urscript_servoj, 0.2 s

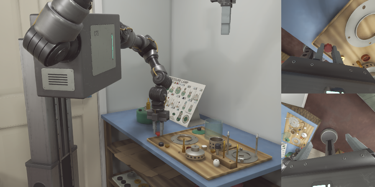R joints 141 -1 -131 70 -74 61 150, 556 -103 607, 0 0 -100, 0 -100 0, 110. L joints 24 80 -79 118 -42 -31 10, 219 474 55, 0 0 -100, 98 -22 0, 26. Torso joints 891. Base. Camera 580 -1041 639, -28 93 -23, 96 28 -2
servoj([2.4584, -0.0217, -2.2844, 1.2190, -1.2942, 1.0652, 2.6225]) # right
rq_move(0) # right
servoj([0.4137, 1.4028, -1.3716, 2.0600, -0.7244, -0.5371, 0.1674]) # left
rq_move(194) # left
set_torso([0.891])
set_base([0.000, 0.000, 0.0000])

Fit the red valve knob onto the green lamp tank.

servoj([0.3652, 1.5256, -1.3829, 2.0233, -0.6072, -0.4168, 0.0474]) # left
rq_move(255) # left
set_base([0.000, 0.000, -0.0001])
